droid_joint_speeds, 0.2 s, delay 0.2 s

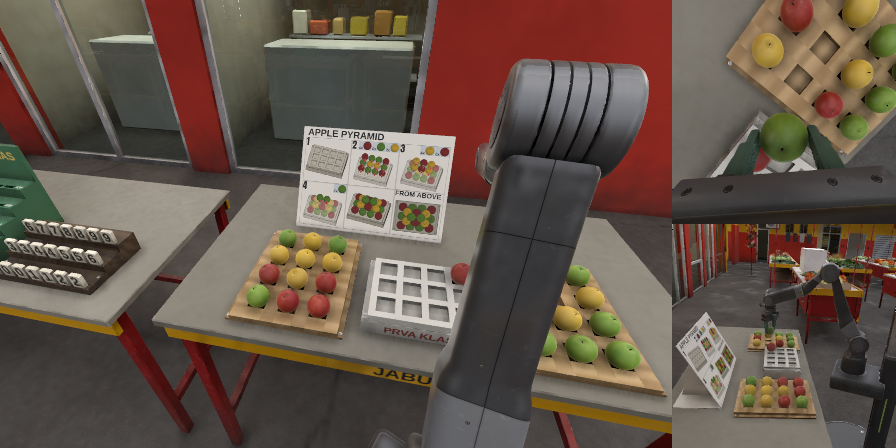R joints -13 35 75 -6 70 37, 595 35 140, 2 -10 -99, -38 -92 8, 55. Torso joints 439. Base. Camera -96 50 626, 67 45 -59, 56 -83 0

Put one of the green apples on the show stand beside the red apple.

[-0.38, -0.09, 0.19, 0.17, -0.09, 0.32, 0.53, 0.000, 0.000, 0.000, 0.00]
